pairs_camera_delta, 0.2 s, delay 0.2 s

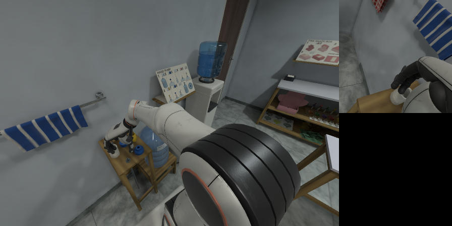R -265 205 629, 1 80 60, -100 -2 4, 77, tips 21 18 177, 33 116 178, 9 116 178, -14 57 94, -30 55 85. Base. Camera 698, 0 -80 -60

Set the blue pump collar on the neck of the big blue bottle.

position x=+0 y=+0 z=+0 grip=+1 thumb thumb_x=+0 thumb_y=+0 thumb_z=+0 index index_x=+0 index_y=+0 index_z=+0 middle middle_x=+0 middle_y=-1 middle_z=+0 ring ring_x=+0 ring_y=+0 ring_z=+0 little little_x=+0 little_y=+0 little_z=+0 | base forward=+26 left=-105 turn_left=+4.6
